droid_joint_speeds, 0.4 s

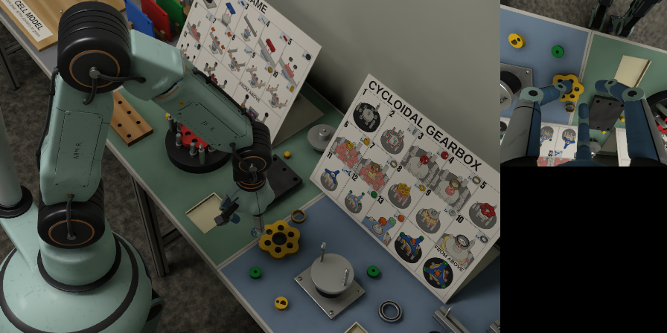R joints 29 4 134 8 35 -109, 273 -152 108, 0 2 -100, 29 96 2, 41, tips 0 -28 147, 25 14 147, -25 14 147. Torso joints 270. Base. Camera -164 -708 1265, 37 46 -81, 78 -62 0

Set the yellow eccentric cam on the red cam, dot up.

[0.68, 0.33, -0.29, 0.12, 0.04, -0.56, 0.71, 0.000, 0.000, 0.000, 0.000, 0.000, 0.000, 0.000, 0.000, 0.000, 0.000, 0.000, 0.000, 0.000]
